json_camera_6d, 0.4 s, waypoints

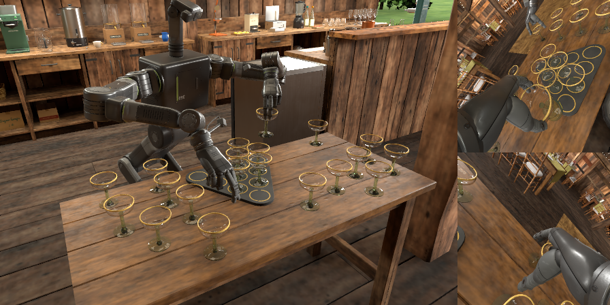R -21 112 1008, 1 90 44, 70 31 -65, 96, tips 15 -12 123, 23 106 124, 6 107 126, -10 41 66, -22 39 60. L 161 -167 1403, 2 90 44, 5 -44 90, 78, tips 16 -2 125, 24 -95 125, 6 -95 125, -10 -43 56, -22 -42 51. Base. Camera 1423, -2 -90 -43
{"right": {"position": [-0.021, 0.112, 1.008], "rotation": [0.719, -0.314, 0.620, 0.695, 0.306, -0.651], "gripper": 0.096, "thumb": [0.015, -0.012, 0.123], "index": [0.023, 0.106, 0.124], "middle": [0.006, 0.107, 0.126], "ring": [-0.010, 0.041, 0.066], "little": [-0.022, 0.039, 0.060]}, "left": {"position": [0.161, -0.167, 1.403], "rotation": [-0.998, -0.002, 0.056, 0.052, -0.436, 0.899], "gripper": 0.078, "thumb": [0.016, -0.002, 0.125], "index": [0.024, -0.095, 0.125], "middle": [0.006, -0.095, 0.125], "ring": [-0.010, -0.043, 0.056], "little": [-0.022, -0.042, 0.051]}, "base": [0.000, 0.000, 0.000]}

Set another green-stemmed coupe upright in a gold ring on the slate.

{"right": {"position": [-0.045, 0.168, 0.918], "rotation": [0.877, -0.223, 0.425, 0.480, 0.372, -0.795], "gripper": 0.096, "thumb": [0.015, -0.012, 0.123], "index": [0.023, 0.107, 0.124], "middle": [0.006, 0.107, 0.125], "ring": [-0.010, 0.040, 0.066], "little": [-0.021, 0.039, 0.059]}, "left": {"position": [0.043, -0.164, 1.334], "rotation": [-0.987, -0.057, 0.153, 0.163, -0.436, 0.885], "gripper": 0.063, "thumb": [0.019, -0.044, 0.120], "index": [0.022, -0.069, 0.125], "middle": [0.006, -0.074, 0.123], "ring": [-0.010, -0.043, 0.056], "little": [-0.021, -0.042, 0.050]}, "base": [0.000, 0.000, 0.000]}
